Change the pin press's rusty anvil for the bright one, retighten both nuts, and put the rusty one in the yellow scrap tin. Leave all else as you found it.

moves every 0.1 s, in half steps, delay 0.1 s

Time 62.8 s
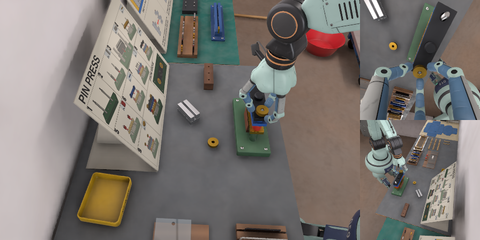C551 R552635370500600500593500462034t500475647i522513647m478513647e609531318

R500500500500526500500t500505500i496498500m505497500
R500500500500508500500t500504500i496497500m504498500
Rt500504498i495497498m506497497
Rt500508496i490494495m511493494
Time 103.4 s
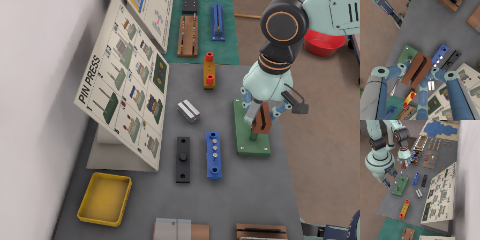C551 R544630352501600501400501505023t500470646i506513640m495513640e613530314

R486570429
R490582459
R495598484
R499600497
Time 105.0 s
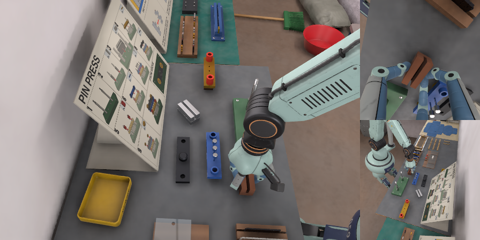C551 R541666339501600500400501505026t500469647i507515640m494515641e594537321

Rt500490500i515505503m484506503
Rt500487500i523509505m475507505
Rt500493500i525506505m475505505
Rt500501500i515501503m485501503
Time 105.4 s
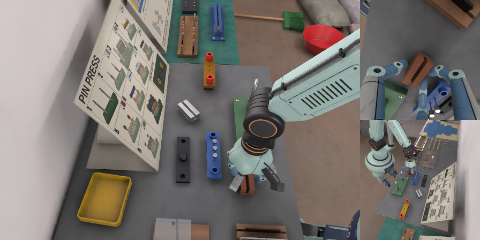C551 R542666339501600500400501505054t500457647i523521644m476520644e594537321

hold
hold
hold
hold
hold
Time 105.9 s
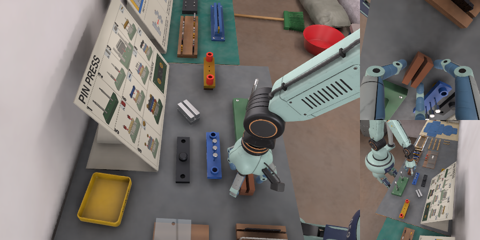C551 R542666339501600500400501505063t500460647i534520646m466520646e594537321

hold
R500502500
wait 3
R500480500
R499458502t500499499i501500500m499500500
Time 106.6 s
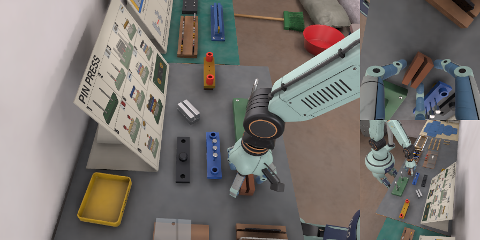C551 R542666339501600500400501505063t500460647i534520646m466520646e595536320

R495446509500498500500t500499499
R487442520500496500500t500499500
R468452547500490500500
R452468572500482500500i501500500m499501500
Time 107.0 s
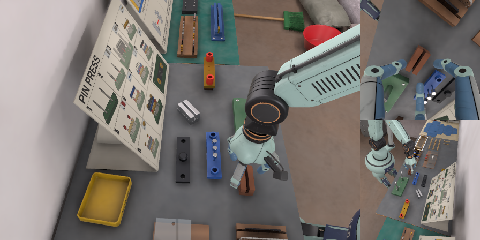C551 R539654342500600500400500502065t500459646i535520646m465520646e600534320

R442484591500476500500t500499500
R439494597502468501500i501501500m499501500
R438500599502460501500
R437504596502456501500t500499500i501501500m499500500
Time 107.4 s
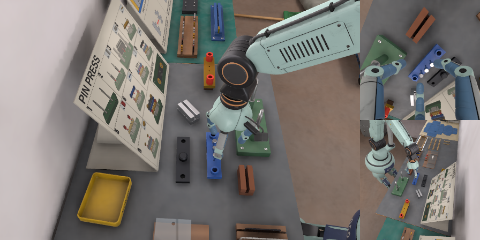C551 R527651362500600500402500481066t500458646i536521646m464521646e589541328

R436508598502454501500
R440512595502458501500t500499500i501501500m499501500
R448516585502468501500
R454520573502476501500
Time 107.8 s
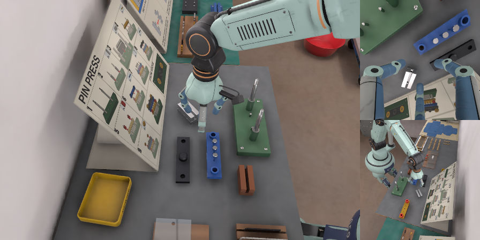C551 R513653383501600499413500451068t500458646i536521646m464521646e576554340

R466524550502482501500
R480524528502490501500
R491516513504496502500
hold
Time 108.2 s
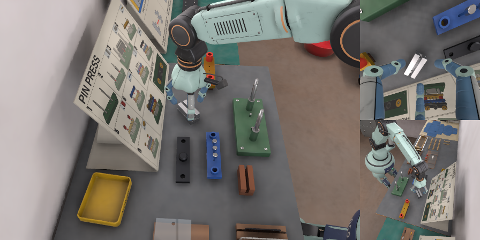C551 R507658392501600499419500441069t500457646i536522646m463522646e571561345

hold
hold
R498514504
R495526504499502502500
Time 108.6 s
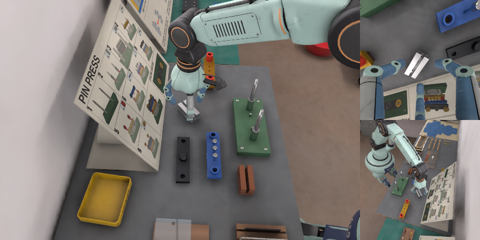C551 R507658393500600500419501441069t500457646i536522646m463522646e571561346

R495530504
R499528502
R500524500
R500518500
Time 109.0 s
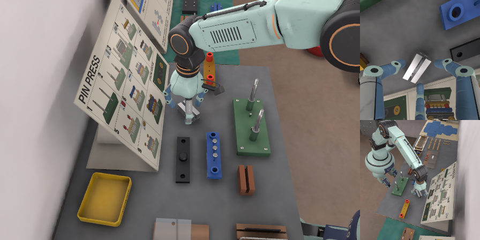C551 R506665393500600500419500442069t500457646i536522646m463522646e570564347

R500512500
hold
hold
Rt500506500i496497500m505497500
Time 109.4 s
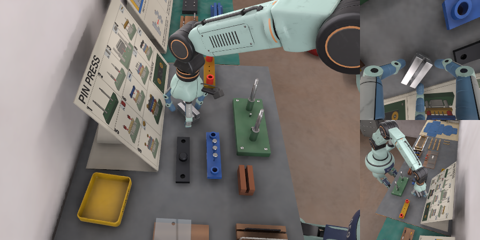C551 R506667394500600500419500442069t500457646i536522646m463522646e569565347

Rt500512500i490494500m510494500
Rt500512500m510494500
Rt500512500i490494500m510494500
Rt500499500i491494500m510494500
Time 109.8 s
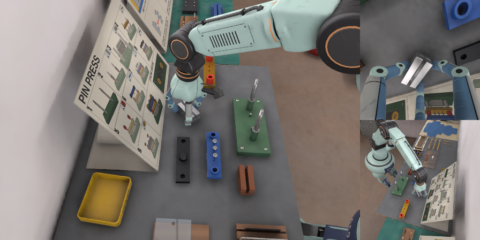C551 R506667394500600500419500442046t500468647i527516646m473516646e569565347

Rt500502499i496497500m504497500
Rt500517493i485490492m515490492
Rt500533485i471482480m529481480
Rt500541476i463476469m537476468
